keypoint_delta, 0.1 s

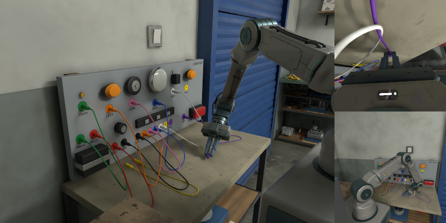R 165 431 874, -36 70 -61, 86 0 -51, 11. Base. Camera 453, 0 29 96, 100 0 0

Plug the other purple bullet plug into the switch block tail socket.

R505459497501500501481500510 B500500500
